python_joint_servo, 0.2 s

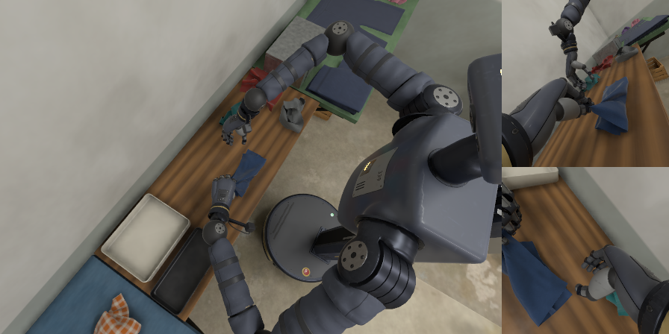R joints 90 24 -112 90 78 -46 51, 539 -22 78, -30 4 -95, 87 42 -26, 35, tips 15 21 124, 21 72 125, 4 72 125, -13 72 122, -28 74 109. L joints 16 55 -38 108 110 -33 -65, 463 137 81, 22 -48 -85, -35 77 -53, 0, tips 15 -47 124, 26 -52 126, 4 -46 125, -13 -47 122, -28 -49 110. Torso joints 715. Base. Camera 311 347 876, 14 -35 -92, -85 -52 7
right.servo_j([1.568, 0.417, -1.963, 1.574, 1.364, -0.797, 0.899])
right.gripper.move(0.035)
right.move_thumb(0.015, 0.021, 0.124)
right.move_index(0.021, 0.072, 0.125)
right.move_middle(0.004, 0.072, 0.125)
right.move_ring(-0.013, 0.072, 0.122)
right.move_little(-0.028, 0.074, 0.109)
left.servo_j([0.284, 0.961, -0.666, 1.887, 1.927, -0.576, -1.127])
left.gripper.move(0.000)
left.move_thumb(0.015, -0.047, 0.124)
left.move_index(0.026, -0.052, 0.126)
left.move_middle(0.004, -0.046, 0.125)
left.move_ring(-0.013, -0.047, 0.122)
left.move_little(-0.028, -0.049, 0.110)
torso.move(0.715)
base.move(0.000, 0.000, 0.000)

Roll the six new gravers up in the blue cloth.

right.move_middle(0.004, 0.071, 0.125)
left.move_thumb(0.018, -0.069, 0.115)
left.move_index(0.020, -0.036, 0.119)
left.move_middle(0.005, -0.041, 0.122)
